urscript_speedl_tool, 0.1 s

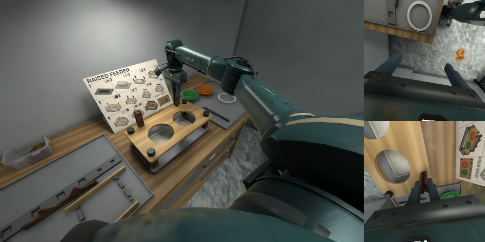R -29 352 599, 1 100 0, -69 1 72, 19. L -462 256 -137, 0 100 1, 69 1 -72, 110. Base. Head -34 42. Camera 534, 0 67 74, 100 0 0

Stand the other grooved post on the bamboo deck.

speedl(in_tool([0.004, 0.001, 0.019, 0.00, 0.00, 0.00]), a=5) # right
rq_move(255) # right
speedl(in_tool([0.000, 0.000, 0.000, 0.00, 0.00, 0.00]), a=5) # left
rq_move(0) # left
set_base([0.000, 0.000, 0.00])
set_head([0.00, 0.00])
